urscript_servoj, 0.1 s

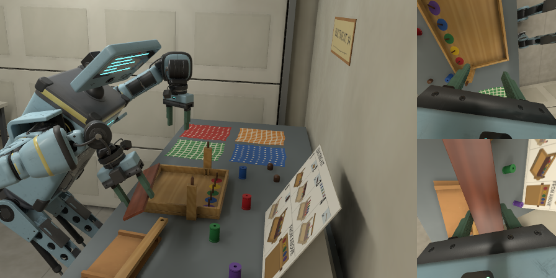R joints 134 94 -79 122 90 -81 -68, 457 -456 162, 49 6 -87, 86 10 50, 59. L joints 156 12 -94 88 -59 95 -44, 466 8 239, 0 1 -100, -88 48 0, 71. Torso joints 298. Base. Camera 756 -1381 662, -12 94 -32, 99 13 3
servoj([2.3404, 1.6373, -1.3718, 2.1216, 1.5741, -1.4105, -1.1910]) # right
rq_move(118) # right
servoj([2.7297, 0.2179, -1.6425, 1.5277, -1.0245, 1.6532, -0.7613]) # left
rq_move(90) # left
set_torso([0.298])
set_base([0.000, 0.000, 0.0000])

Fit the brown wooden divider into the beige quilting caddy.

servoj([2.3358, 1.6222, -1.3675, 2.1878, 1.5324, -1.2893, -1.1475]) # right
rq_move(151) # right
servoj([2.7577, 0.1726, -1.6814, 1.4646, -0.9921, 1.6382, -0.6382]) # left
rq_move(100) # left
